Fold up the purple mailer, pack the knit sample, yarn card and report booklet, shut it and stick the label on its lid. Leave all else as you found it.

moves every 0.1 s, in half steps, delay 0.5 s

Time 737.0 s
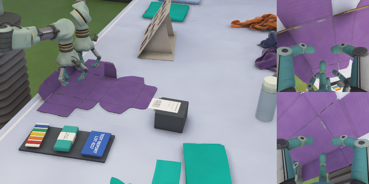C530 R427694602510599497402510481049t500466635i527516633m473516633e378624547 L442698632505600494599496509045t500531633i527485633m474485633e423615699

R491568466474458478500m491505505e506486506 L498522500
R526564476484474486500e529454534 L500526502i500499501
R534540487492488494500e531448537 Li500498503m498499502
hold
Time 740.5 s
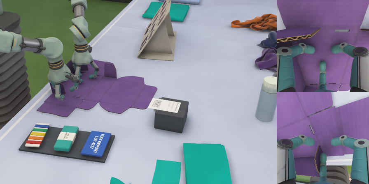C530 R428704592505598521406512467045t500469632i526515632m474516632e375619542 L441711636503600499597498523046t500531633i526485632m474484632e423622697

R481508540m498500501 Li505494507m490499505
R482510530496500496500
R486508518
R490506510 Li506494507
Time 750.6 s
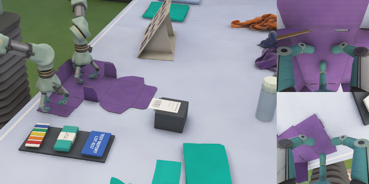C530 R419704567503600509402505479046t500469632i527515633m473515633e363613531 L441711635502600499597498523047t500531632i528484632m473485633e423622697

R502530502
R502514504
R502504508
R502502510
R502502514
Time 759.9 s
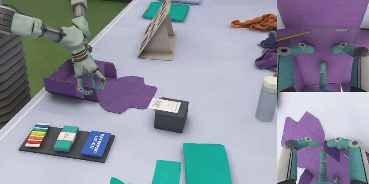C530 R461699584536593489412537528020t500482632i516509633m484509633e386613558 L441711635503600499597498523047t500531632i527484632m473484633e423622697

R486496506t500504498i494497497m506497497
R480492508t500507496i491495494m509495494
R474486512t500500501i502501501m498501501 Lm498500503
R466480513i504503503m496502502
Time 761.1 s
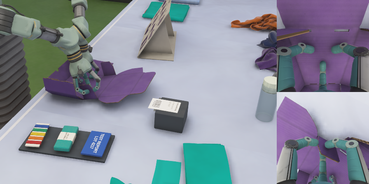C530 R454698589537592489412539527018t500479637i513507633m487507633e384610556 L441711635502600499597498523047t500531632i528484632m473484633e423622697

R452522513496500494500t500514493 Li506494508
R456528511496500494500t500510495 Lm498499503
R464528509498500494500t500505499
R470526510t500501502
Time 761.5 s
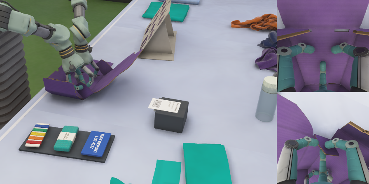C530 R447695591543589487415545527015t500481635i512507633m488507633e382606553 L441711635502600499597498523047t500531632i527484632m473485633e423622697

R476524508t500499503
Rt500498505
Rt500498505
R494520500t500498506
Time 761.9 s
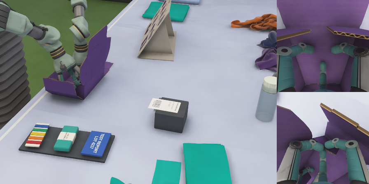C530 R440697593548587486417550525007t500493627i512507633m488507633e382606553 L441711635503600499597498523047t500531632i527485632m473485633e423622697

Rt500497507 Li506493508
Rt500496507 Lm499498502
Rt500496508 L498520502t500493501i494503503m508504501
Rt500495508 L496504502t500489500i489506501m511506500
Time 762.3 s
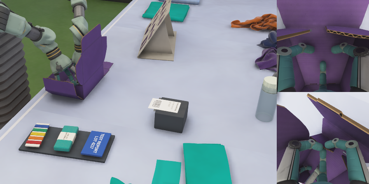C530 R437698594549586486418551526009t500491628i512507633m488507633e381607552 L441711635503600499597498523047t500531632i527485632m473485633e423622697

Rt500495509 L498486502t500490500i489506500
Rt500494509 L500468500t500489500i489506500m510505500
Rt500493510 L500444502490500502500t500496498i495503496m506503496
Rt500491510 L496422508474500508500t500490493i487508489m515508489
Rt500491511 L492410520456502515500t500501500i498501500m502501500
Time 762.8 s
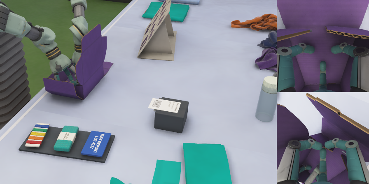C530 R437698595549586486418551526010t500489629i512507633m488507633e381607552 L441711636502600499597498523042t500528633i526486633m474486633e423622697

Rt500491511 L488408530438502521500t500499502
Rt500491511 L483418536426502525500t500501502i500500503m500500503
Rt500491511 L483432540420502527500t500491495i489506492m512507492
Rt500491510 L481446540420502527500t500500501i501499501m498499501
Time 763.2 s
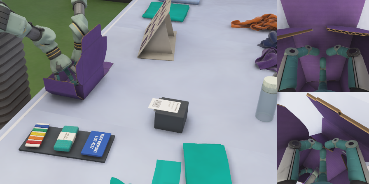C530 R437697595549586486418551526010t500489629i512507633m488507633e381607552 L441705636502600497597499523017t500517632i514492631m486492631e424617702

L481460540420502529500
Rt500492508 L483478536420502529500
L485496532420502527500
L494514522434500521500
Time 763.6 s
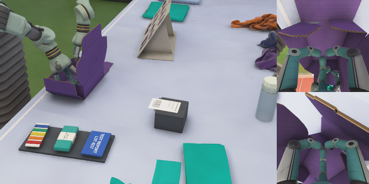C530 R437697595549586486418551525011t500487632i512507633m488507633e381607552 L438689640490591460597519518010t500515631i511494631m490494631e420622731

Rt500495507 L504530508460500513500
Rt500496506 L516536494
L526532484496500502500
Rt500497505 L532524481
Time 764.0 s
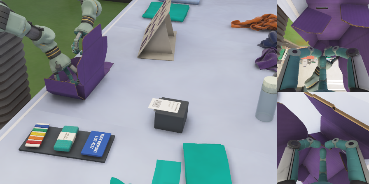C530 R437697595549586486418551525013t500485633i512507633m488507633e381607552 L434682645476559423592540502013t500515632i512493632m488493632e409640751

Rt500498505 L534516481
L530514480
Rt500499504 L524516482i502501501
Rt500500504 L518518482i503501501
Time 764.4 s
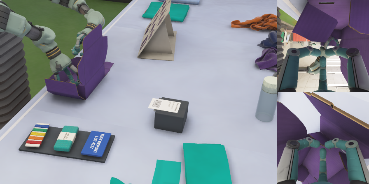C530 R437697595550586486418552525013t500483634i512507633m488507633e381607552 L435686647472538412588546492014t500515633i512493632m487493632e406651750

L514518486
Rt500501504 L510518490i504501502
Rt500501503 L506518496i505502502
Rt500502503 L500518498
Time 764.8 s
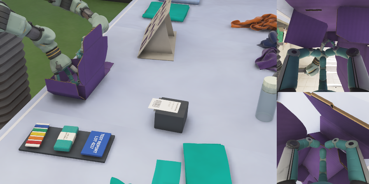C530 R437697595550586486418552525013t500483633i512507633m488507633e381607552 L441689644472537411588546492013t500515633i511492632m487493632e409652744

Li506501502
Rt500503502 Li507501503
Li508501503
hold
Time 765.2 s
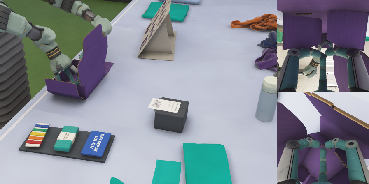C530 R438697595550586486418552525013t500484633i512507633m488507633e381607552 L444691642472537411588546492013t500515633i510492632m487493632e410653740

Rt500504502 Lt500503502i509501503
R494514496t500493502i509504500m491505500 Lt500504502i510501503
R492500496t500482504i516509500m484509500
R494484496t500476504i518510503m483510503 Lt500504502i511500503
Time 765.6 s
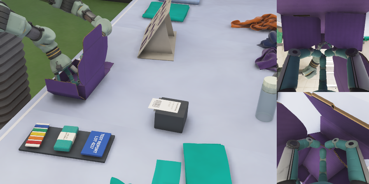C530 R438697595550586486418552525013t500484632i512507633m488507633e381607552 L444691642473538412589546493011t500513632i510493632m487493632e410653740

R500464496t500477503
R492444500t500492501e490458498 Lt500505502
R478424504502498500500t500502500i502501501e480440492
R462408497504496498500 Lt500505502i509500503
R448396483508492498500t500504499 Li509499503
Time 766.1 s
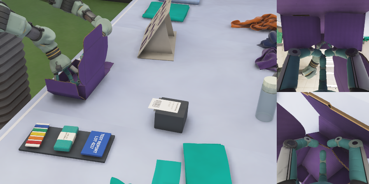C530 R437697594548586486417550525041t500470636i524514633m476514633e381606552 L445691642473538412589545493012t500513632i512494632m487493632e410653740

R439406455512488496500t500502500
R433432423518484494500
R438476397520480492500
R450520385522478490500e348580369
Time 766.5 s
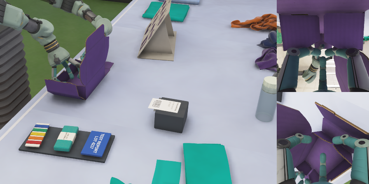C530 R434685595548587487417550525054t500463636i530518636m470518636e377597550 L445691642473538412589545493013t500515632i513493632m487493632e410653740

R462554385520480490500e354610390
R474578390520482488500 Li508498503
R482588406518482488500
R491592430516482488500
